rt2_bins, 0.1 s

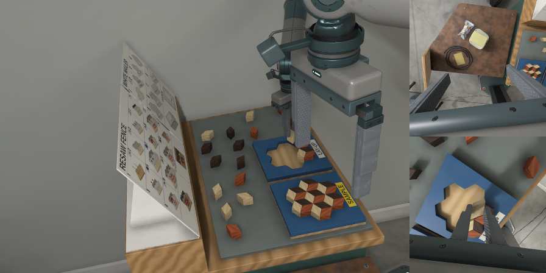R 300 -466 100, 0 -1 -100, -99 -17 0, 26. L 647 198 549, 0 0 -100, 0 -100 0, 128. Base. Camera 965 610 955, -26 -79 -56, -91 39 -13

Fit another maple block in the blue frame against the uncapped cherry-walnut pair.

0 128 128 128 129 128 129 227 128 128 128 128 128 128 0 128 128 128
